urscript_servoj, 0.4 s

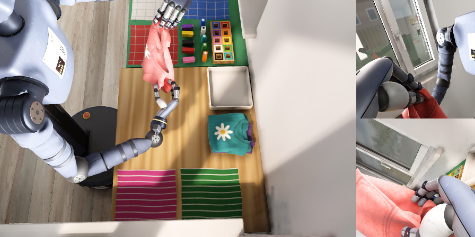R joints 8 17 -30 84 132 -48 -12, 451 23 970, -30 92 26, 95 31 0, 45, tips 15 17 125, 21 78 126, 4 78 126, -13 74 122, -29 78 110. L joints 68 22 -30 75 131 -108 -34, 451 94 1264, -54 -35 -77, 26 80 -54, 0, tips 13 -44 125, 23 -52 126, 2 -52 127, -13 -47 122, -28 -49 109. Torso joints 775. Base. Camera 487 -534 1985, 2 37 -93, 100 -3 1
servoj([0.1409, 0.3017, -0.5162, 1.4655, 2.3069, -0.8312, -0.2086]) # right
rq_move(134) # right
set_thumb([0.015, 0.017, 0.125]) # right
set_index([0.021, 0.078, 0.126]) # right
set_middle([0.004, 0.078, 0.126]) # right
set_ring([-0.013, 0.074, 0.122]) # right
set_little([-0.029, 0.078, 0.110]) # right
servoj([1.1782, 0.3819, -0.5275, 1.3152, 2.2913, -1.8929, -0.5920]) # left
rq_move(255) # left
set_thumb([0.013, -0.044, 0.125]) # left
set_index([0.023, -0.052, 0.126]) # left
set_middle([0.002, -0.052, 0.127]) # left
set_ring([-0.013, -0.047, 0.122]) # left
set_little([-0.028, -0.049, 0.109]) # left
set_torso([0.775])
set_base([0.000, 0.000, 0.0000])

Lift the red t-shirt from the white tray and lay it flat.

servoj([0.1550, 0.3097, -0.4983, 1.4330, 2.3188, -0.8649, -0.2112]) # right
rq_move(100) # right
set_thumb([0.015, 0.012, 0.125]) # right
set_index([0.021, 0.082, 0.126]) # right
set_middle([0.004, 0.085, 0.125]) # right
set_ring([-0.013, 0.088, 0.121]) # right
set_little([-0.027, 0.085, 0.109]) # right
set_thumb([0.020, -0.080, 0.107]) # left
set_index([0.018, -0.031, 0.116]) # left
set_middle([0.005, -0.039, 0.120]) # left
set_little([-0.027, -0.050, 0.109]) # left
